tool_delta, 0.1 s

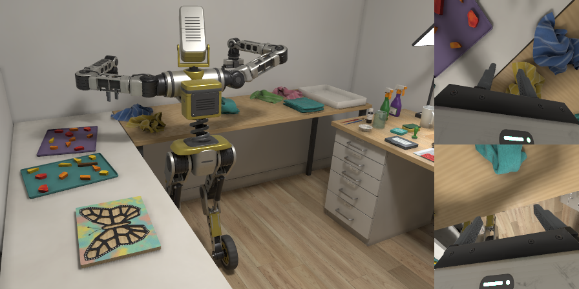R 101 493 2144, 0 100 0, 93 0 37, 110. L -580 573 1985, -7 100 5, 55 0 84, 45. Base. Camera 750, 1 39 92, 100 -1 0

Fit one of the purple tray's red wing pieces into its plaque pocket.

R500500500 L536455522501503487500 B500500500
